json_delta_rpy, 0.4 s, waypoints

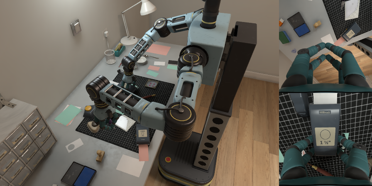R 502 -25 784, 8 -2 -100, -17 -99 0, 53, tips 18 -35 131, 19 34 131, -19 34 131, -19 -34 131. L 350 471 1046, 0 0 -100, -43 -90 0, 0, tips 18 6 130, 19 -7 131, -19 -6 131, -19 8 130. Camera -6 890 1740, 30 -65 -70, -92 -38 -4

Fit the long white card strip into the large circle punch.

{"right": {"position": {"x": 9.0, "y": -1.5, "z": 1.0}, "rotation": {"roll": 0.0, "pitch": -0.2, "yaw": 0.0}, "grip": 0.34, "thumb": {"thumb_x": 0.1, "thumb_y": 29.7, "thumb_z": -8.1}, "index": {"index_x": 0.0, "index_y": -46.4, "index_z": -23.6}, "middle": {"middle_x": 0.0, "middle_y": -45.5, "middle_z": -20.8}, "ring": {"ring_x": 0.0, "ring_y": 46.4, "ring_z": -20.6}}, "left": {"position": {"x": -0.2, "y": -0.1, "z": 0.1}, "thumb": {"thumb_x": 0.0, "thumb_y": -2.6, "thumb_z": -0.8}, "index": {"index_x": 0.0, "index_y": 3.1, "index_z": -1.9}, "middle": {"middle_x": 0.0, "middle_y": 3.5, "middle_z": -1.2}, "ring": {"ring_x": 0.0, "ring_y": -4.2, "ring_z": -0.9}}}
